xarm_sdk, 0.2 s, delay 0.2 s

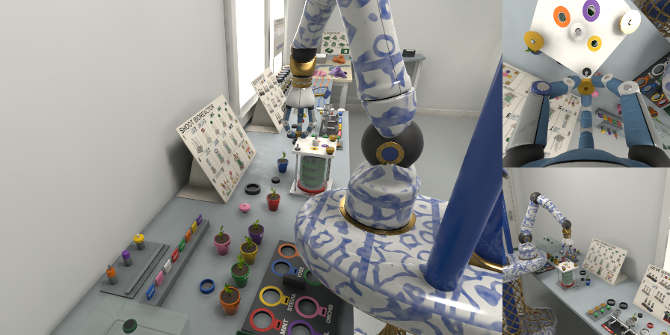R 332 -253 239, 0 0 -100, -24 97 0, 21, tips 0 -18 146, 16 9 146, -16 9 146. Base. Camera 60 607 602, 40 -78 -48, -89 -45 -2
arm.set_servo_cartesian([332.3, -253.2, 238.7, -179.7, 0.2, -166.2])
arm.set_gripper_position(124)
arm.move_thumb(0.0, -18.2, 146.0)
arm.move_index(15.9, 8.9, 145.7)
arm.move_middle(-16.1, 9.4, 145.9)
base.move(0.0, 0.0, 0.0)

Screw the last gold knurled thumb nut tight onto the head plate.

arm.set_servo_cartesian([332.1, -252.2, 218.7, -180.3, 0.3, -166.2])
arm.set_gripper_position(34)
arm.move_thumb(0.0, -6.4, 140.7)
arm.move_index(1.6, 0.5, 137.8)
arm.move_middle(-1.7, -0.1, 137.9)
